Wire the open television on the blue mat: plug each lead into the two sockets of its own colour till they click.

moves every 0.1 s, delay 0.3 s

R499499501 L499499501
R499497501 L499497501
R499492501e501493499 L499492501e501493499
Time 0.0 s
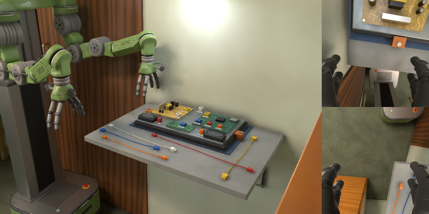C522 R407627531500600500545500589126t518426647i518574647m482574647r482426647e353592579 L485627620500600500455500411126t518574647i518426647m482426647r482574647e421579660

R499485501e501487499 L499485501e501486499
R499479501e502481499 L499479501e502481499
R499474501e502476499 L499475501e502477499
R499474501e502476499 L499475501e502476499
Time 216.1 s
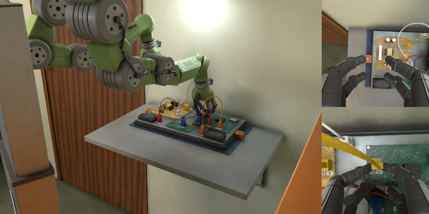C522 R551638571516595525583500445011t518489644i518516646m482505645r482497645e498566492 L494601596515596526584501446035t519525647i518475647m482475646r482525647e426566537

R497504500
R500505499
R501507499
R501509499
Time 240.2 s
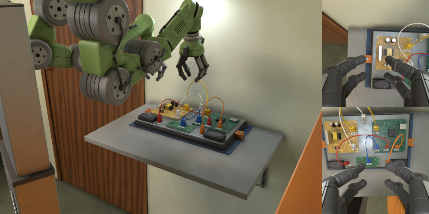C522 R533588546508599511583500445036t519474646i518526647m482526647r482474647e488551479 L494601596515596526584501446035t519525647i518475647m482475646r482525647e426566537

done
